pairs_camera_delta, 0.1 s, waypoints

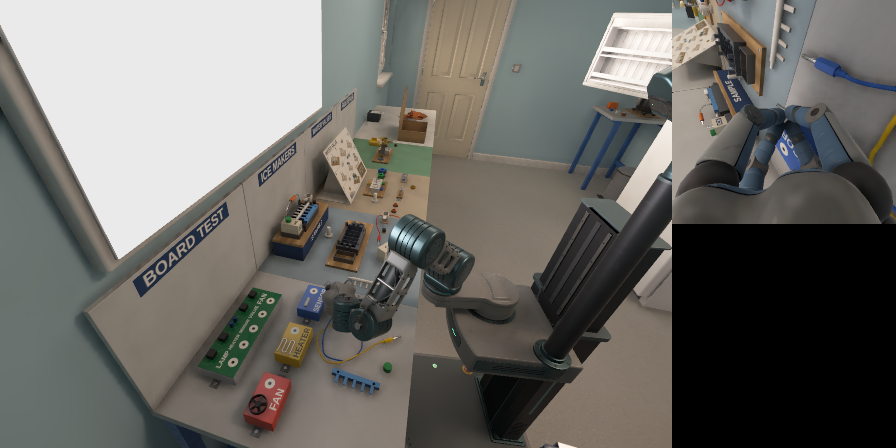R 5 226 1022, -8 1 100, -69 73 -6, 4, tips 0 -9 158, 14 0 160, 0 14 160, -11 0 159. Base. Camera 824, 2 -82 -57

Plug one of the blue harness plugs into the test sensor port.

position x=+0 y=+0 z=+0 rotation rx=+0.2 ry=+0.0 rz=+0.0 grip=-4 thumb thumb_x=+0 thumb_y=+4 thumb_z=-3 index index_x=-10 index_y=+0 index_z=-5 middle middle_x=+0 middle_y=-11 middle_z=-5 ring ring_x=+6 ring_y=+0 ring_z=-4 | base forward=+1 left=+0 turn_left=+0.1
